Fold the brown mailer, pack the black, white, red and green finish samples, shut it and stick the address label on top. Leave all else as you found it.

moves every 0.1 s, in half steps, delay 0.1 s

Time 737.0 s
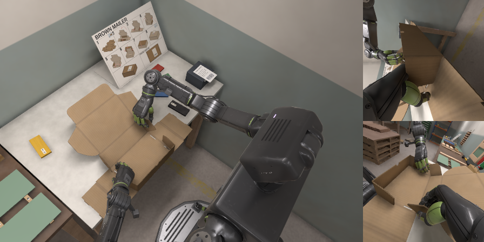C556 R490750413522596484440500420009t515533624i521558625m504556626r488559621l472558609e558708409 L464763354445574538442499419024t515473624i521434625m504434626r488433622l473431609e469699246

Rt500504500i500495500m500495500r500496500l500496500
R506498498504500505500t499504500i500495500r500496500
R515498493512500517500t500504499i500498499m500498499r500492500l500496500e547536508
R524500488518502524500t502515494i499493496m501495497 Li501489502
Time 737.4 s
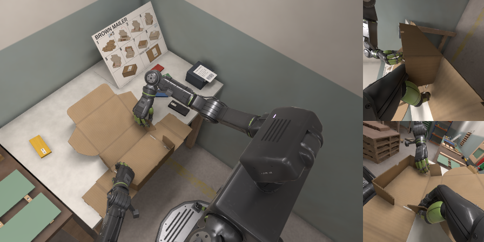C556 R490750413519597486440500420002t515536625i521552626m504553626r488554622l472553609e559710409 L464763354445574538442499419024t515473624i521434625m504434626r488433622l473431609e469699246

R527502485521500525500t503526488i499488494m501492495r500496498
R524502484521500527500t504528487i499487494m501491495r501494497
R522504484519500527500i499485493m501490495l501499500
R521506487519500527500t503526488r501496498 Li502493502
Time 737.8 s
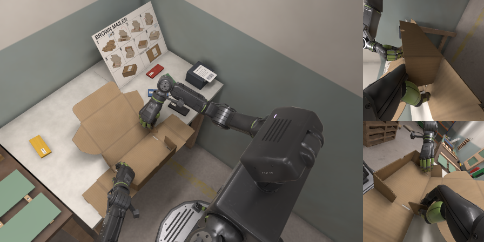C556 R495750409499600501440500420000t516539623i520552625m504552625r488551622l472550609e574721410 L465763354445575538442499419026t515473624i521431626m504434626r488433622l473431609e469699247

R521510487521500527500 Li502494502
R521512487521500525500 Li502495501
R522514489519500526500 Li502496501
R520516490519500527500 Li502497500
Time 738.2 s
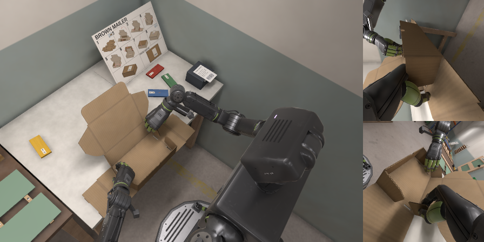C556 R498752407479596516440500420000t516539623i519552625m506551625r488551621l473549609e588728407 L465763354445574538442499419026t514473624i521430627m504434626r488433622l473431609e469699247

R520518490521500527500
R518520490521500525500 Li502498500
R516522491521502525500 Li501499500
R513520494517502522500 Li501500500
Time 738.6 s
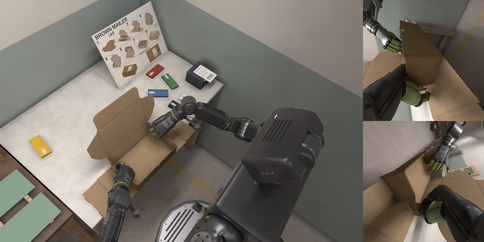C556 R501754404460586530440500420000t516539623i519552625m506551625r488551621l473549609e602733402 L465763355445574539442499419026t514473624i521430626m504434626r488433622l473431609e469700247

hold
R501508504 Li501501500
Li501502500
hold
R501506504500500500500t503527486i500484492m499490494 L499512498497502503500t501495500i500507500m500506500r500506500l500505500
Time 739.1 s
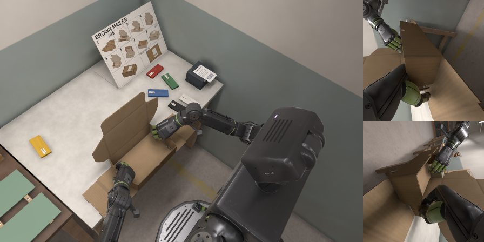C556 R502755403453581535439500420000t516539623i519552625m506551625r488551621l473549609e608735399 L465763355445574539442499419026t514473624i521431626m504434626r488433622l473431609e469700247

R503508503503500503500 L499512496497506503500
R503508501503500503500 L499512496497506505500t500495500i500508499m500506499r500506500l500505500
R501506502 L499512496t500496500i500509499m500506500r500506499l500506500
R499504503500502500500t503528486i497486493m502491495 L499512498497500505500t500496500i501509499m500505500r500506500l500505500
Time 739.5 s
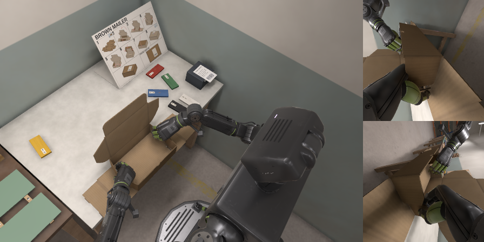C556 R503756403451579537440500420000t516539623i522551624m503551625r488551621l473549609e610735398 L465763355446574540439499421017t515468624i520434626m504440625r488439622l472436609e468699247

L501512497t500496500i501507499m500505500r500506500l500506500
R499504504 L501512497499498504500t500495500i501508499m500506500r500505500l500506500
Ri500484493m500490495r500496498 L501512497t500495500r500505500l500506500
L501508497t500500499i500506500m500501500r500501499
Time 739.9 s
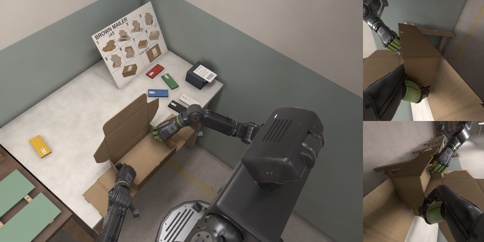C556 R503756403451579537440500420000t515540623i518552624m505551625r488551621l473549609e610735398 L465763356445573540439498420006t515465625i521442626m504446626r487445622l472444610e468700248

L501506496t500493498i500503499m500502499r500502499l500505500
R499504503499498498500i494487494 L506504492499498503500t502480493i499509496m500505497r500503498l501502499
R499504503499492498500 L514504485499492503500t503468486i499514493m501509495r501504498l501503499
R499504503499492498500 L513504483499490503500t504466483i499514493m501511494r501505498l502504499
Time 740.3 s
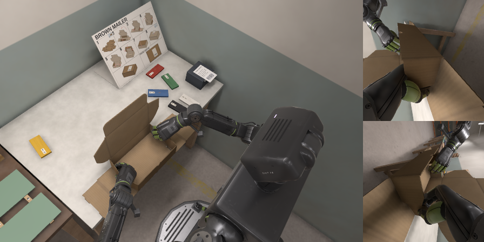C556 R503756403451579536440500420000t516538623i525550625m505551625r487551621l473549609e610735398 L466763356444573539440497420000t515463624i521448625m504448626r487446622l472448610e469701248

Rt504528487i499485493r501495498 L506506487t504468484i499512494m501512494l501503499
R501504502 L500508494t504469485r501505498l502504499
R501504504500500500500 L498508494
Ri502484492 L498508494r501505498
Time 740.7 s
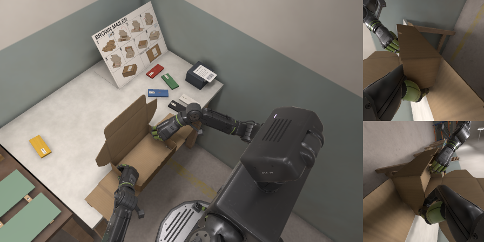C556 R502756403450579534444500417000t515539623i517551625m505551625r487552621l472549609e610734399 L468763354442573537443496418000t515461624i520449624m505448626r487447622l472448610e471703246

hold
hold
Ri498486493
hold
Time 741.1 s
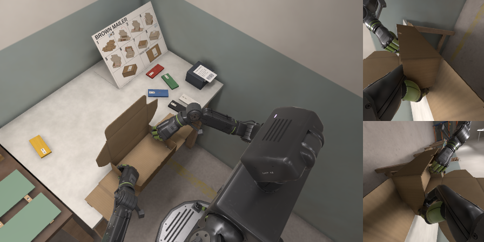C556 R502756403449579534444500417000t516539623i523550625m505551625r487551621l473549609e610734400 L468763354442573537443496418000t515461624i519449624m505448626r488447622l472449610e471703246

Rt503529486i495488495
Ri493490495r501495497
hold
Ri497486493
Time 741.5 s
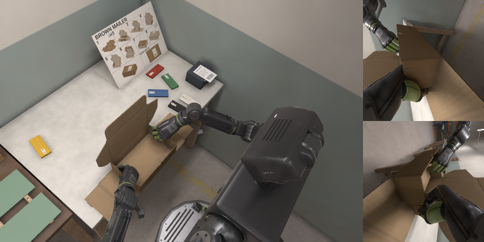C556 R502756403449579534444500417000t515539623i523551625m505551625r487552621l473549609e610734399 L468763354442573537443496418000t515461624i519448624m505448626r488447622l472449610e471703246

Rt502517494i498492497m500494497r501497499 L498508494
Rt500502500i499499500m500499500r500499500 L498510494i501512495l502504498
R501502502t500498500i499502500m500502500r500502500l500502500 L498512494
R501500502t500497500i500504500m500504500r500504500l500504500 L498514492
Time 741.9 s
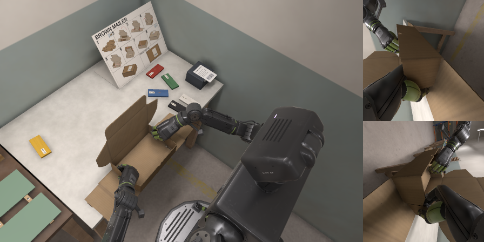C556 R502756403449579534444500417000t515537624i523551625m505552626r487552621l473549609e610734400 L468763355442572537443496418000t516461624i521449624m505448626r488447621l472449610e471703246

R502478499t501492500i501511500m500510500r500509500l500510500e492500501 Lt502469484i498510495
R505436496t501478499i500524500m500521500r500518500l500521501e487494512 L499518490
R511418496496504499500t500470500i500527501m500531500r500529500l501527502e491490518
R523440499487514500500t500465500i499536500m500533500r500535501l500534497 L498514494500498500500
